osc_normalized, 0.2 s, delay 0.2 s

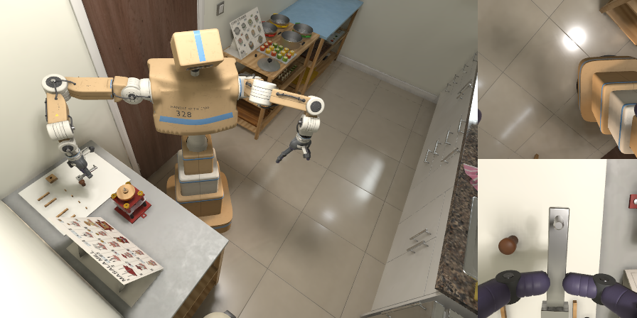R 238 -548 167, 0 0 -100, 75 67 0, 9, tips 0 -14 130, 0 12 130. L 385 413 354, 0 0 -100, 0 -100 0, 126, tips 0 75 146, 0 -74 147. Base. Camera 1051 -68 1305, -58 19 -79, 18 98 10

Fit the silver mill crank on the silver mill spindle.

[0.080, 0.146, 0.050, -0.001, -0.005, 0.390, 1.00, 0.000, 0.010, -0.002, 0.000, 0.000, 0.000, 0.000, 0.000, 0.000, 0.000, 0.000, 0.000, -1.00, 0.000, 0.000, 0.000, 0.000, 0.000, 0.000, 0.000, 0.000, 0.000]
